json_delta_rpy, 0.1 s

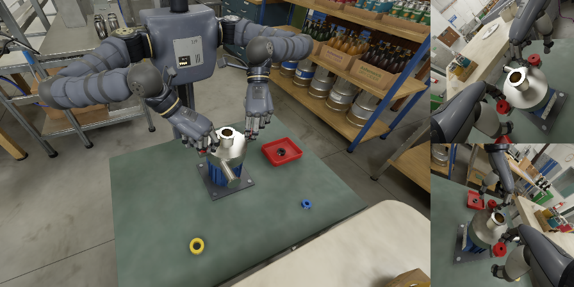R 571 -150 186, 0 0 -100, 61 79 0, 48, tips 15 15 125, 24 78 126, 6 78 125, -10 40 66, -22 40 59. L 571 16 187, 0 0 -100, -89 46 0, 48, tips 15 -15 124, 24 -78 125, 6 -78 126, -10 -41 66, -21 -39 60. Camera 939 -285 591, -63 32 -71, 44 90 1

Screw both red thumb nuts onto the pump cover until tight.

{"right": {"position": {"x": 1.7, "y": -9.9, "z": -0.2}, "rotation": {"roll": -0.1, "pitch": 0.1, "yaw": 1.3}}, "left": {"position": {"x": -8.2, "y": -3.9, "z": -0.1}, "rotation": {"roll": -0.1, "pitch": 0.0, "yaw": 2.2}, "grip": 0.49}}
